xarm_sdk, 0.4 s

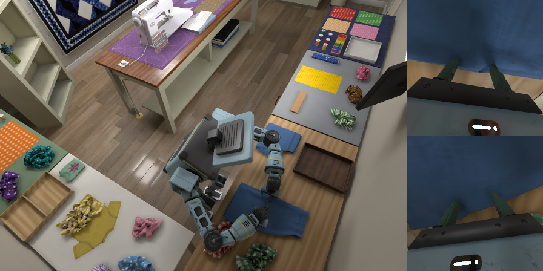R 508 -195 32, 0 0 -100, 100 -2 0, 73. L 513 15 32, 0 0 -100, -100 3 0, 71. Base. Camera 485 -613 1576, -32 47 -82, 88 47 -8
right.set_servo_cartesian([508.4, -195.1, 31.8, 179.9, 0.0, 89.1])
right.set_gripper_position(566)
left.set_servo_cartesian([512.7, 15.0, 31.5, -180.0, -0.1, -91.5])
left.set_gripper_position(549)
base.move(0.0, 0.0, 0.0)

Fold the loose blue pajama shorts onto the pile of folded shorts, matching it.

right.set_servo_cartesian([508.4, -194.7, 29.7, 179.9, 0.0, 89.1])
left.set_servo_cartesian([512.6, 14.7, 29.8, -180.0, -0.2, -91.6])
